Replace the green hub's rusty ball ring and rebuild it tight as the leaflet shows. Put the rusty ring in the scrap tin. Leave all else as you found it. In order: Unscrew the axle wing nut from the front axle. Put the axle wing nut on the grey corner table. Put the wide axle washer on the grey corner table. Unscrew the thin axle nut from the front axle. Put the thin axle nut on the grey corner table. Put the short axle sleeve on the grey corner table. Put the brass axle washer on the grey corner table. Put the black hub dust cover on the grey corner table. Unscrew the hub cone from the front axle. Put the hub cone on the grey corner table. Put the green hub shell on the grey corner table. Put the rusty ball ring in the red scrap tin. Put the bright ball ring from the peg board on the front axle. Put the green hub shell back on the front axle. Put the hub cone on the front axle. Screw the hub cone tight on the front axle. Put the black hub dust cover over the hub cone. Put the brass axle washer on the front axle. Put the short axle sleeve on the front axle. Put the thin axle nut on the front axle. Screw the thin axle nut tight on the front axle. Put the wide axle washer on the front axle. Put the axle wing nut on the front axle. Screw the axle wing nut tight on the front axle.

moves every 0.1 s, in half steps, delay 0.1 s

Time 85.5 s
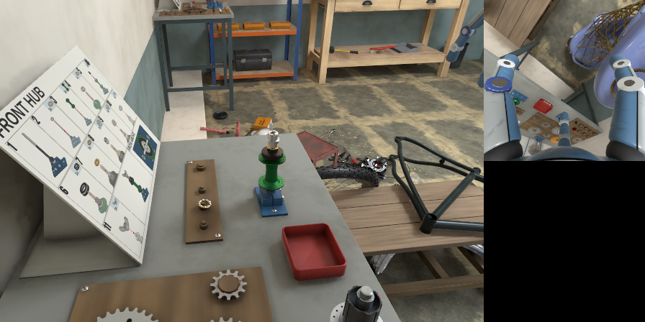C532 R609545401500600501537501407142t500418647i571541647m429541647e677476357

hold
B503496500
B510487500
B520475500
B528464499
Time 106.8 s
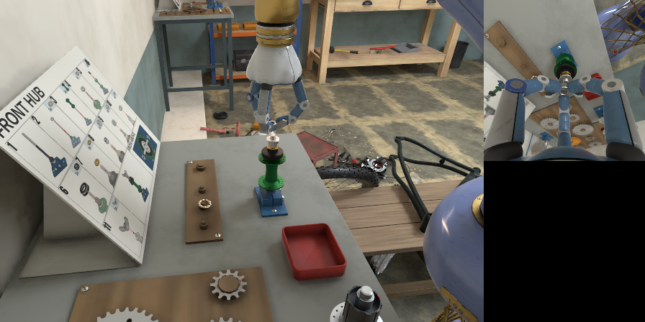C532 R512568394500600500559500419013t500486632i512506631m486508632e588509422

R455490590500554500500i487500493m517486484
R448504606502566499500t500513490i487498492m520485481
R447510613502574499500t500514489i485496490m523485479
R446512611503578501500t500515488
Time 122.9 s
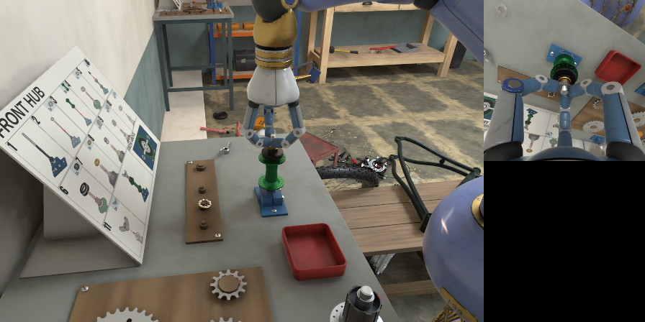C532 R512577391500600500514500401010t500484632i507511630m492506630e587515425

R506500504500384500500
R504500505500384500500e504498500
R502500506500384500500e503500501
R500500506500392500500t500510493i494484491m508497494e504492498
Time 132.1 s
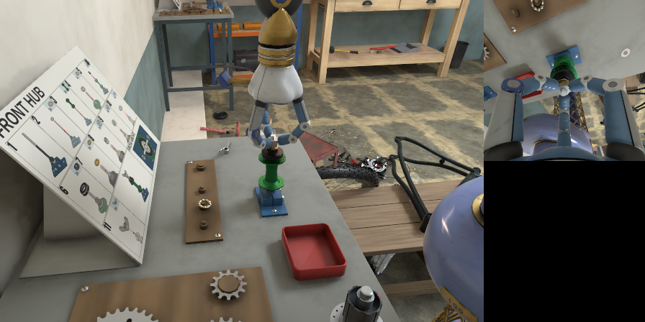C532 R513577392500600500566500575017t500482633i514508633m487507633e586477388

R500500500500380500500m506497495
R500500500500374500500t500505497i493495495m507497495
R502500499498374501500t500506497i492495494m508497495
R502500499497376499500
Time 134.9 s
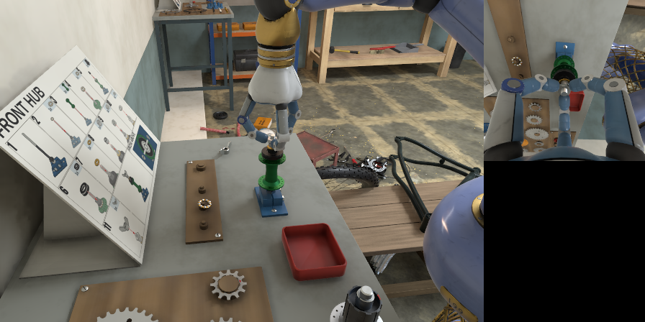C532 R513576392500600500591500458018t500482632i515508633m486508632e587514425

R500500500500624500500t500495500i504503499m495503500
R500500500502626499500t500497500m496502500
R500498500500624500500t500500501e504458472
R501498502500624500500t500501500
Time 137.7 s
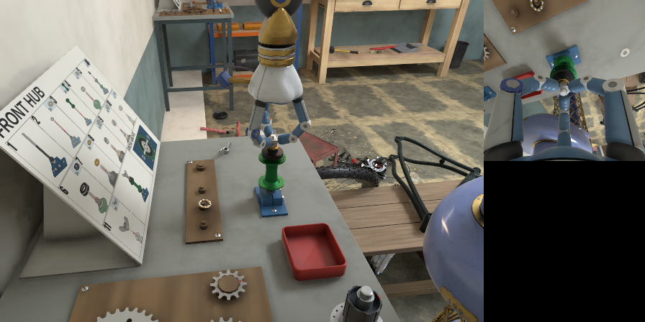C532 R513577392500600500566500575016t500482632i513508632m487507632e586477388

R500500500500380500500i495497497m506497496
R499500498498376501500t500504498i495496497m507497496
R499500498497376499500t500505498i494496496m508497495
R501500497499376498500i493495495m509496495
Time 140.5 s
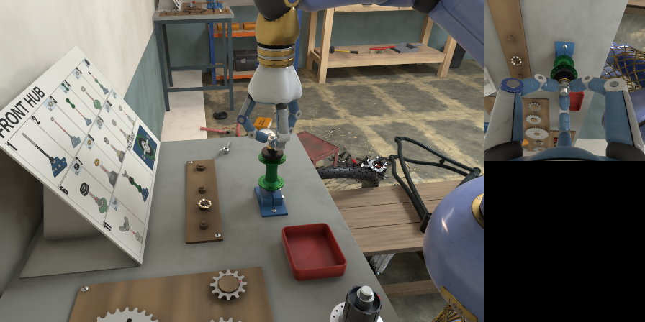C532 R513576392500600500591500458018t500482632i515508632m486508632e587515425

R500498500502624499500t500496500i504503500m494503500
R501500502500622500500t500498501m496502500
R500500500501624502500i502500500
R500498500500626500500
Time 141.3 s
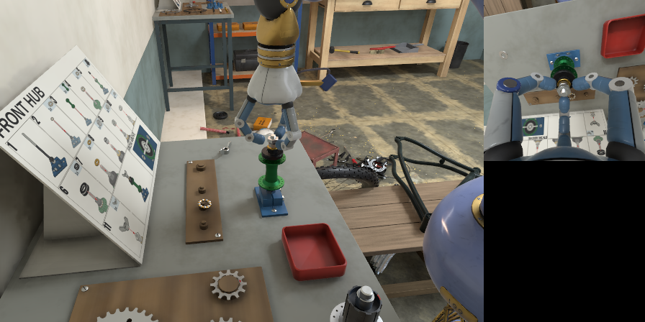C532 R513576392500600500439500421029t500478633i519511632m481511632e589496414

R500500500500624500500
R500498500500624500500
R500498500502624499500
R501498502502622499500
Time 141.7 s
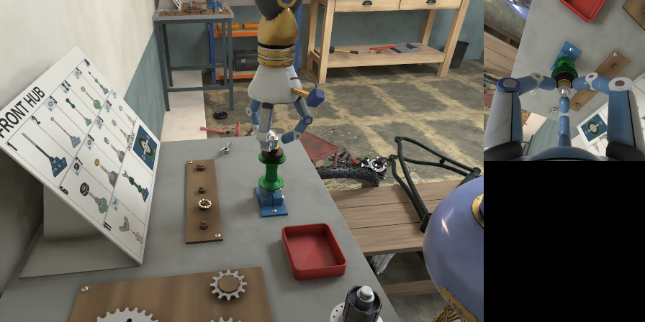C532 R513576392500600500400500498029t500478633i519511632m481511632e589487404

R501500502500622500500
R501498502501622502500
R500498500500622500500
R500498500500624500500
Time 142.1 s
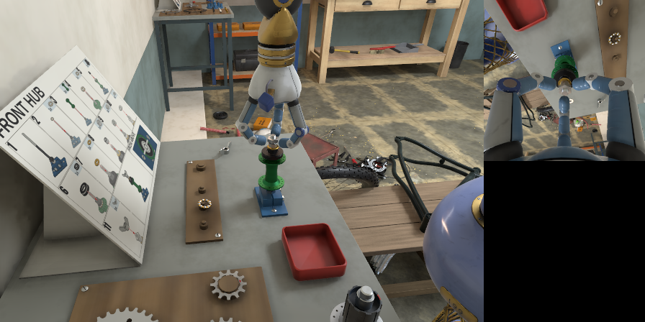C532 R513576392500600500436500576029t500478633i519511632m481511632e587481395

R500500500500624500500
R500500500502622499500t500504500i498499500m502499500e495488476
R500500500502624499500t500506500i496498500m504498500e499496492
R500500500502616499500e502500504
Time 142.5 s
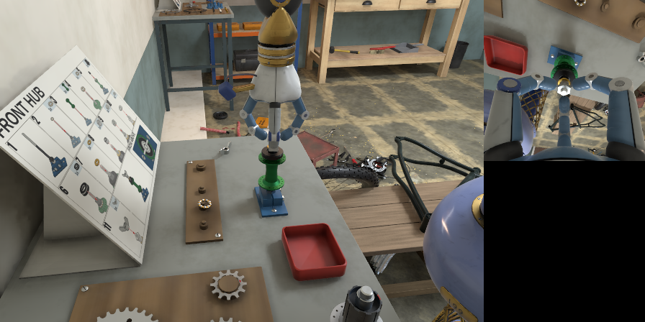C532 R513576392500600500519500598028t500479633i519511632m481511632e585477388

R500500500501574502500t500502500i496498500m504498500
Rt500498499i496498500m504497500
R500498500500504500500i496498500m504497500
Ri496498500m504497500
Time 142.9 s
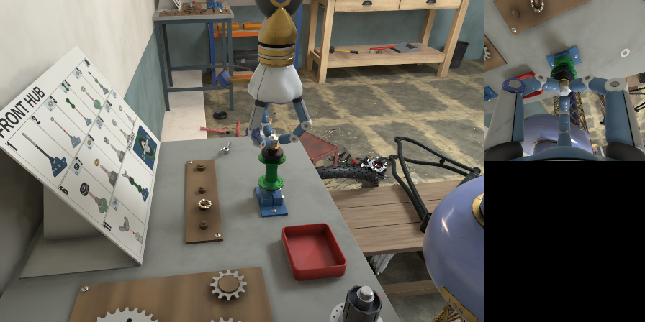C532 R513576392500600500568500574018t500482633i515508632m485509633e586477388

R500500500t500501500i499500500m501500499
Rt500504499i497498497m504498497
Rt500506497i493496494m507496494
R500500500500492500500t500506496i492495493m509495493
R500500500500450500500t500505497i492496495m509495494
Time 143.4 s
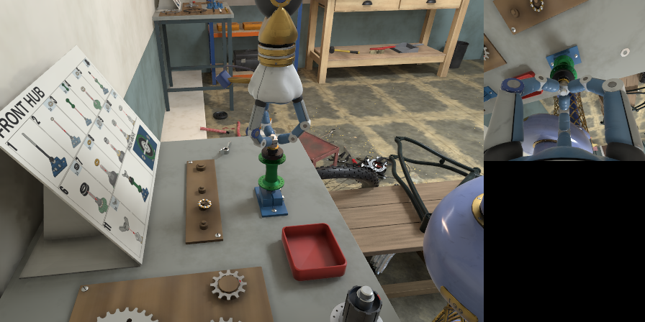C532 R513576392500600500567500574015t500483632i512507632m487507632e586477388

R500498500500404500500
R500498500500380500500m508496495
R499498498498376501500
R501500497498376501500
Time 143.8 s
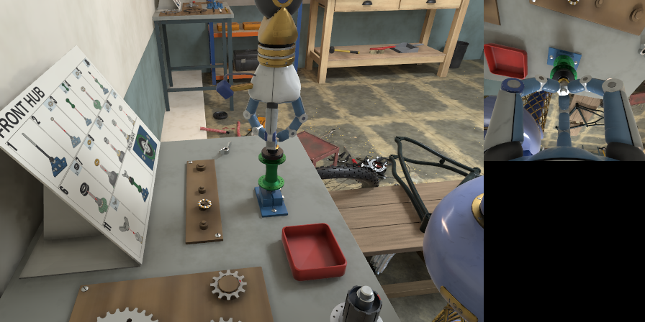C532 R513576392500600500507500600014t500483631i512507632m488507632e587480394

R501500497500376500500
R501500497500376500500
R502500499499376498500
R502500499499376498500
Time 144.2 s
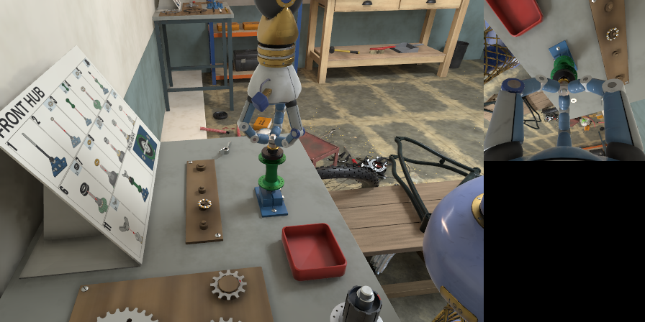C532 R513576392500600500427500568014t500484631i512508632m487507632e589486404

R502500499500374500500e503548550
R504500498498376501500
R502500499499376498500
R502500499499376498500i493494495
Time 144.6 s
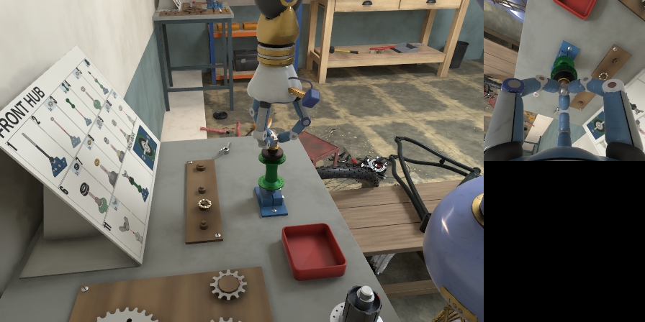C532 R513576392499600500401499485014t500484631i512508632m487507632e589495413

R502500499500376500500m509496494
R502500499500376500500e496550532
R502500499500376500500
R502500499500374500500
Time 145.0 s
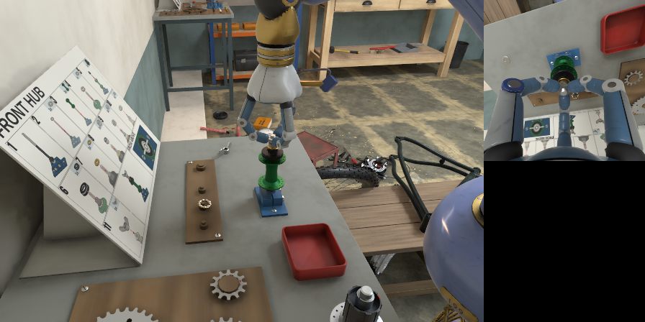C532 R513576392500600500451500413014t500484631i512507632m488507632e589505420

R502500499500376500500
R500500500500374500500e489548522
R500500500500374500500e493532514
R500500500500376500500e496516506
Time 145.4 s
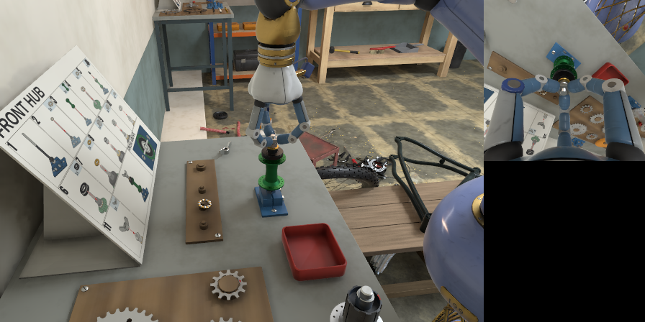C532 R513576392500600500537500407014t500484631i512507632m488507632e587514425

R500500500500376500500e497500499
R498500501497374499500e498502501
R497500499498384501500t500503498i494497496m506497496
R497500499500428500500t500501500i498499499m502499499
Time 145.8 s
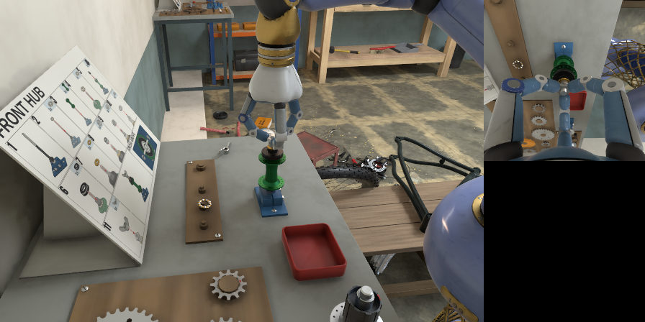C532 R513576392500600500596500471014t500484631i513507632m488507632e587516426

R499500498500484500500t500499500i500499500m499500500
R499500498500548500500t500498500i501500500
R500500500500598500500t500498500i501500500m498501500e505470487
R500500500502622499500t500497500i501501500m498501500
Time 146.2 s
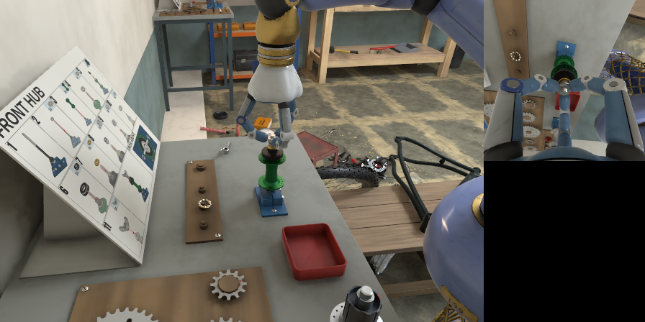C532 R513576392500600500595500468017t500482631i515508633m487508632e587517426

R500500500502626499500t500496500i502502500m496502500
R500500500500624500500t500496500i502502499m497501499e507458480
R500500500500626500500t500499500
R500498500500624500500i502502500m498501500
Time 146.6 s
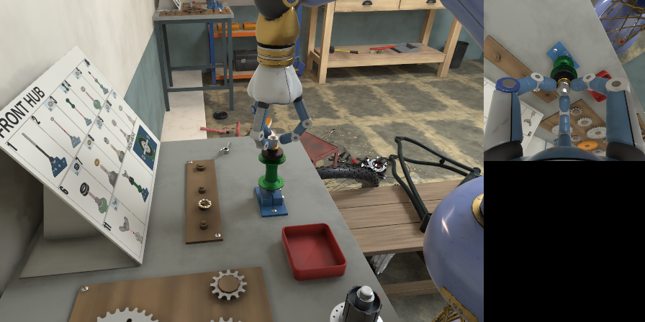C532 R513576392500600500534500406025t500478631i517509632m483510632e588508422

R500498500500624500500t500501501
R500498500500622500500t500500501e504458468
R501498502500624500500
R500498500502624499500i501500500
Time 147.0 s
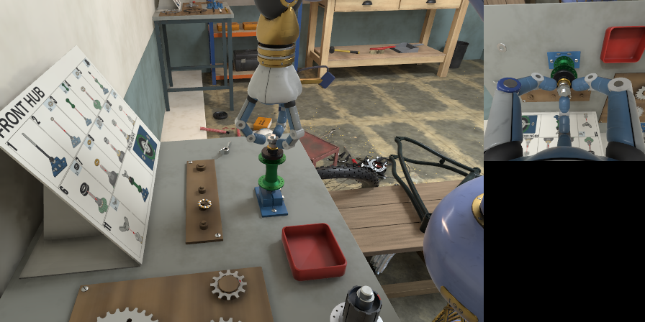C532 R513576392500600500448500414027t500478632i518511632m482511632e589498416

R500498500502624499500m499500501
R500498500500624500500
R501498502500624500500
R501500502500624500500
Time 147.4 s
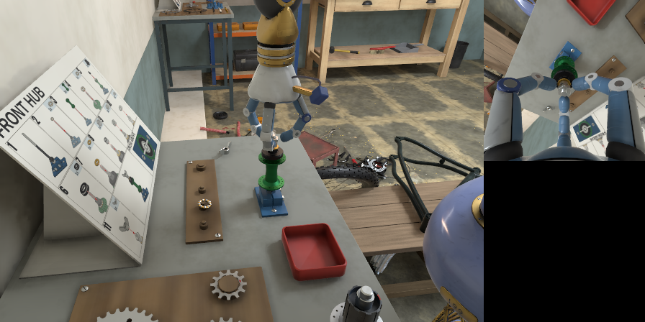C532 R513576392500600500401500487028t500478632i519511632m481511633e589489407

R500500500500624500500
R501498502501622502500
R501498502503624501500
R500498500500624500500
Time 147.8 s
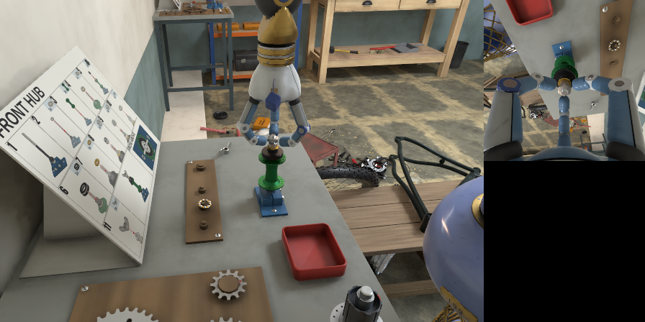C532 R513576392500600500428500569028t500478633i519511632m481511633e588482397

R500498500500622500500
R500498500500624500500
R502500499502624499500t500503500i498499500m503499500e495490478
R500500500502624499500t500505500i496498500m505498500e500496494
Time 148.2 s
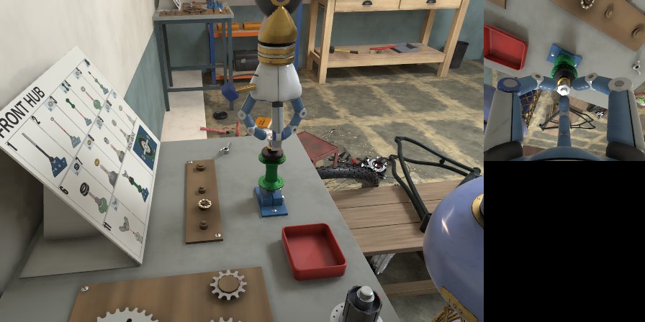C532 R513576392500600500507500600028t500478633i519511632m481511633e586478389

R501500502500618500500t500505500e502502506
R500500500501574502500t500504500i496498500m505497500
Rt500498500i496498500m504497500
R500500500500504500500i496498500m504497500
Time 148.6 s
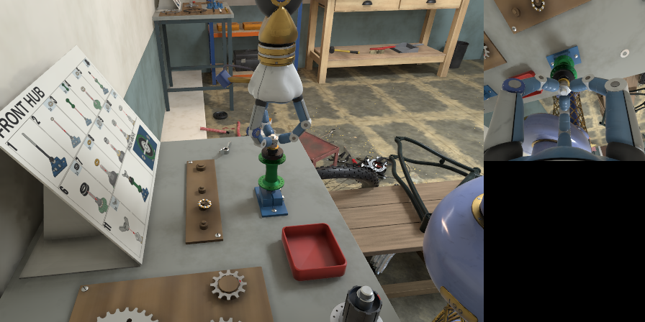C532 R513576392500600500568500574018t500483633i515509632m486508633e586477388

Ri498499500m500500499
R500500500500492500500t500504499i497498498m504498497
R499500498500452500500t500507497i495497496m507496495
R499500498500410500500t500508496i492495494m510494493
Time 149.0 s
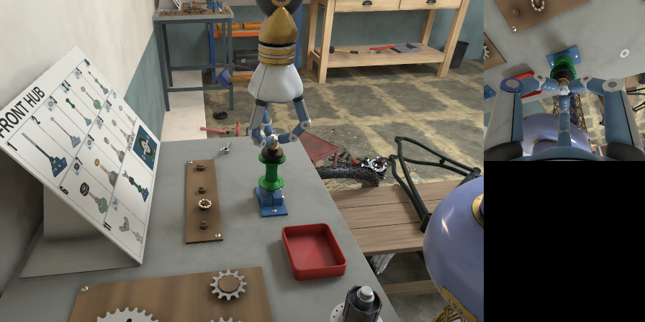C532 R513576392500600500564500577016t500482632i513508632m487507633e586477388

R500500500500386500500t500505497m508495495
R500498500500382500500t500505497m509495494
R499500498499382498500
R499500498497382499500m509496494
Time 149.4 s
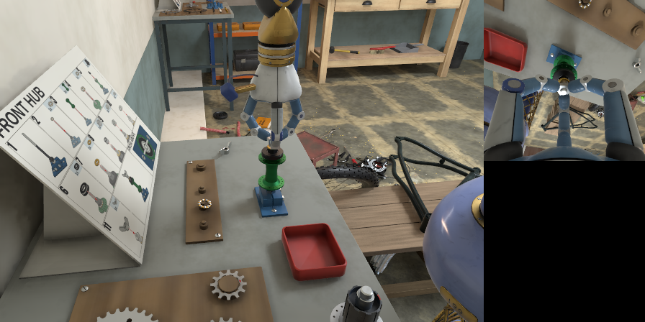C532 R513576392500600500490500599014t500483632i513508632m488507632e588481396

R501500497498380501500
R501500497498382501500
R501500497500384500500
R501500497500384500500
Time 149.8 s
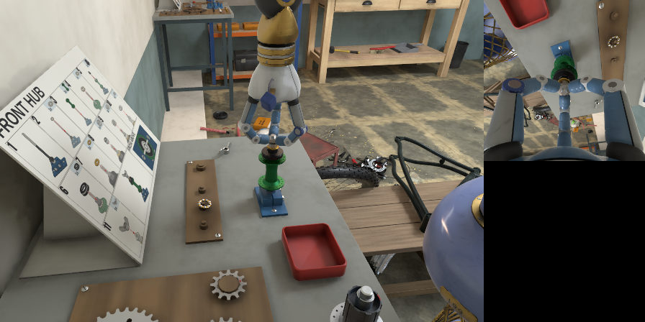C532 R513576392500600500418500558014t500484632i513508632m488507632e589488405

R501500497500380500500e501546545
R501500497499382498500
R502500499499382498500
R503500497500382500500
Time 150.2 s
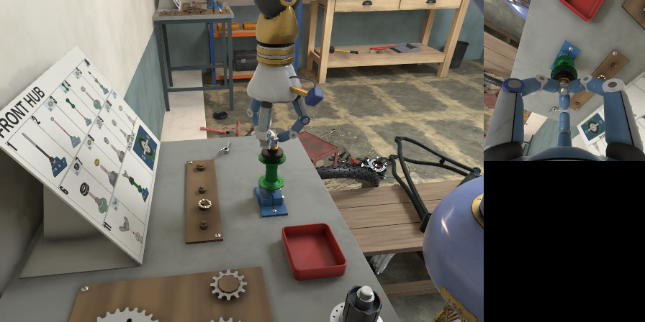C532 R513576392500600500403500477014t500484632i513508632m488507632e589497414

R504500498500382500500e498546533
R502500499500380500500
R502500499499380498500
R502500499500380500500
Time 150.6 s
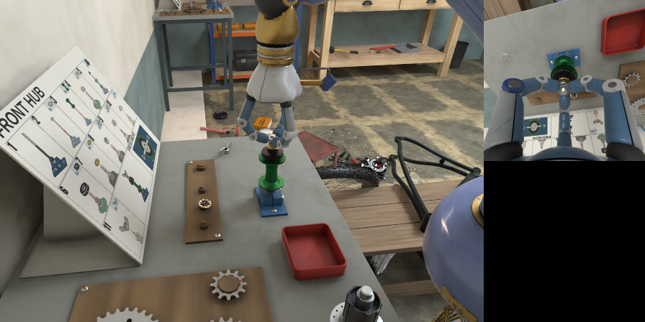C532 R513576392500600500453500412014t500484632i512508632m488507632e589506421

R502500499500382500500e492544523
R502500499500384500500
R500500500500382500500e494528511
R500500500500382500500e497512503
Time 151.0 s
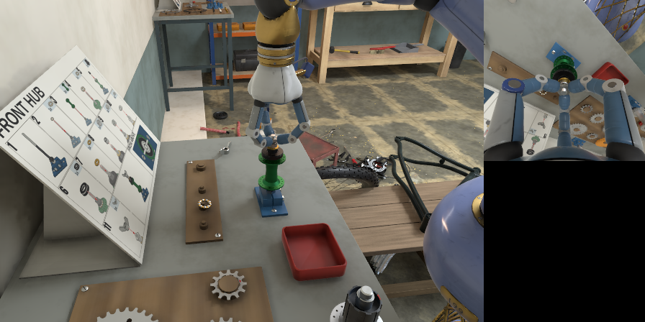C532 R513576392500600500536500407014t500484632i512508632m488507632e587514425

R500500500500382500500e498504501
R500500500500390500500t500504498i494496496m507497496e499498498
R500500500500432500500t500501500i498499499m503499499
R498500501500486500500t500499500i501500500m499500500
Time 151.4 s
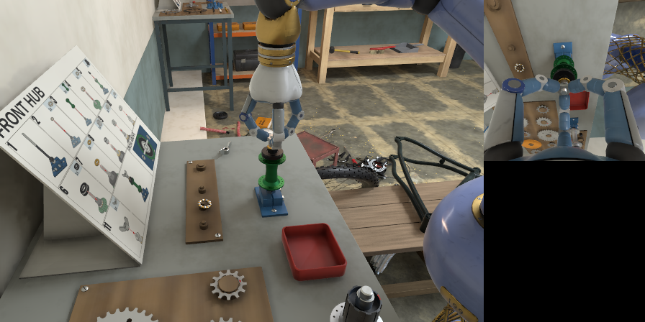C532 R513576392500600500592500460014t500484632i513508632m488507632e587516426

R498500501500548500500t500499500i501500500m499501500
R500500500500596500500t500498500i501501500m498501500
R500500500500620500500t500497500i501501500
R500500500500626500500t500495500i504503500m495502500
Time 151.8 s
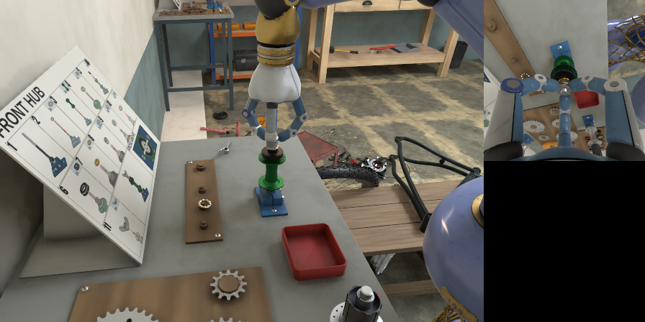C532 R513576392500600500568500427019t500482632i515509633m486509633e588512424

R500498500500624500500t500495500i504503499m494502499e505458476
R500498500500622500500t500498500i504502500
R500496500500624500500i502501500m498501500
R500494500500624500500
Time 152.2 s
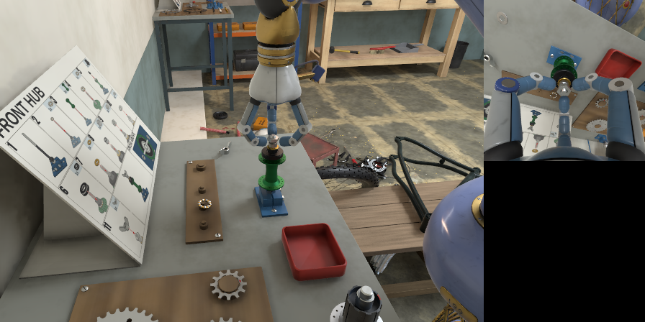C532 R513576392500600500486500401029t500477632i519511632m480511632e589503419

R501494502500624500500
R501498502500614500500
R500498500500574500500
R500498500500530500500
